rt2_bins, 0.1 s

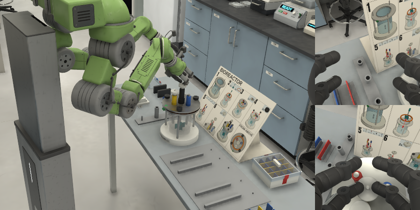R 540 -17 292, 66 14 -74, 20 -98 -1, 12, tips 19 -14 146, 18 14 146, -18 13 146, -18 -13 146. L 649 158 287, 59 -42 -69, -58 -82 0, 70, tips 18 43 147, 18 -43 147, -18 -43 147, -18 43 147. Base. Camera -481 -1223 1033, 51 71 -49, 82 -57 3

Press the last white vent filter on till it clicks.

0 128 128 126 128 128 128 229 128 128 128 128 128 128 128 128 128 128 128 128 128 128 128 128 128 128 114 128 128 128 128 128 128 128 128 128 128 128 128 128 128 128
